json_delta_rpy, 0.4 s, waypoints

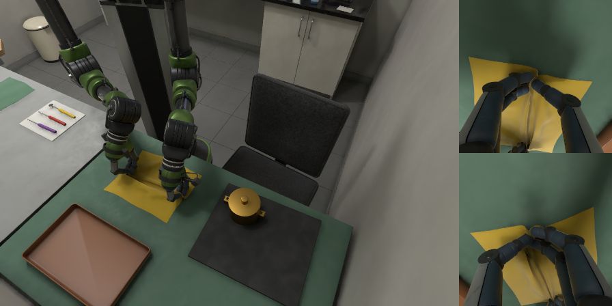R 431 89 15, -2 1 -100, -89 46 2, 0, tips 0 -13 142, 12 1 140, -12 -4 144. L 507 289 16, -2 0 -100, 97 -24 -1, 0, tips 0 1 144, 12 -12 146, -12 -17 144. Base. Camera 914 519 779, -62 -10 -78, -15 99 0

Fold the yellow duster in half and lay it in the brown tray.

{"right": {"position": {"x": 0.7, "y": 1.8, "z": 16.5}, "rotation": {"roll": 0.0, "pitch": 0.1, "yaw": 0.0}, "thumb": {"thumb_x": 0.0, "thumb_y": 18.3, "thumb_z": -9.1}, "index": {"index_x": 0.0, "index_y": -4.0, "index_z": -1.7}, "middle": {"middle_x": 0.0, "middle_y": -17.2, "middle_z": -10.3}}, "left": {"position": {"x": -1.0, "y": -1.5, "z": 15.1}, "rotation": {"roll": 0.0, "pitch": 0.2, "yaw": 0.0}, "thumb": {"thumb_x": 0.0, "thumb_y": -23.7, "thumb_z": -16.7}, "index": {"index_x": 0.0, "index_y": 22.7, "index_z": -10.5}, "middle": {"middle_x": 0.0, "middle_y": 13.6, "middle_z": -5.4}}}
